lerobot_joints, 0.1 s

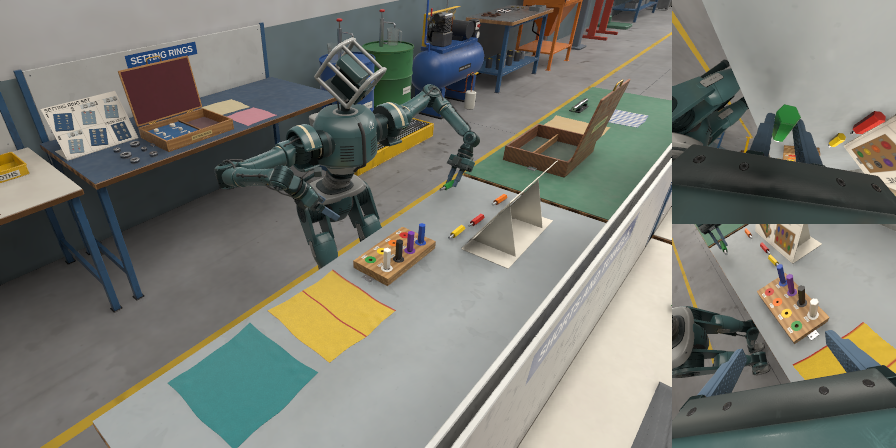R joints 75 86 -59 104 132 -83 -58, 393 -321 1099, 11 70 -71, 98 -17 -2, 110. L joints 67 112 -92 114 127 -63 77, 251 419 899, 10 -56 -82, 99 7 7, 27. Torso joints 387. Base. Camera 1522 -1003 1889, -71 45 -54, 55 84 -3
{"right_j1.pos": 75.0, "right_j2.pos": 86.0, "right_j3.pos": -58.7, "right_j4.pos": 104.0, "right_j5.pos": 132.5, "right_j6.pos": -83.5, "right_j7.pos": -58.0, "right_grip.pos": 100, "left_j1.pos": 66.5, "left_j2.pos": 112.2, "left_j3.pos": -92.3, "left_j4.pos": 113.9, "left_j5.pos": 127.0, "left_j6.pos": -62.6, "left_j7.pos": 77.0, "left_grip.pos": 24, "t1.pos": 386.8, "forward.pos": 0.0, "left.pos": 0.0, "turn_left.pos": 0.0}

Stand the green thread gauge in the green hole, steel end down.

{"right_j1.pos": 75.0, "right_j2.pos": 86.1, "right_j3.pos": -58.7, "right_j4.pos": 104.0, "right_j5.pos": 132.5, "right_j6.pos": -83.5, "right_j7.pos": -58.1, "right_grip.pos": 100, "left_j1.pos": 66.9, "left_j2.pos": 109.3, "left_j3.pos": -87.5, "left_j4.pos": 118.4, "left_j5.pos": 121.4, "left_j6.pos": -60.6, "left_j7.pos": 80.1, "left_grip.pos": 0, "t1.pos": 386.8, "forward.pos": 0.0, "left.pos": 0.1, "turn_left.pos": 0.0}
